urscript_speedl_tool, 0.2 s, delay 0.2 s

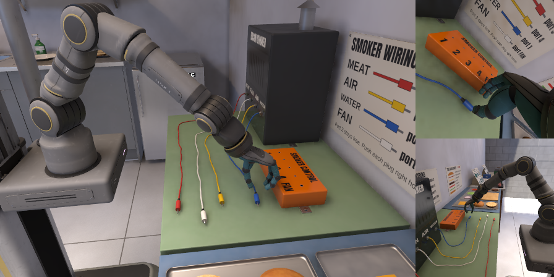R 113 401 528, 0 100 0, 100 0 -1, 26, tips 12 20 105, 20 58 105, 5 59 106. Base. Camera 456, -1 46 89, 100 3 0

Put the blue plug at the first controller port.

speedl(in_tool([-0.003, -0.002, 0.058, 0.00, 0.00, 0.00]), a=5)
rq_move(173)
set_thumb([0.000, 0.000, 0.000])
set_index([0.000, 0.000, 0.000])
set_middle([0.000, 0.000, 0.000])
set_base([0.000, 0.000, 0.00])
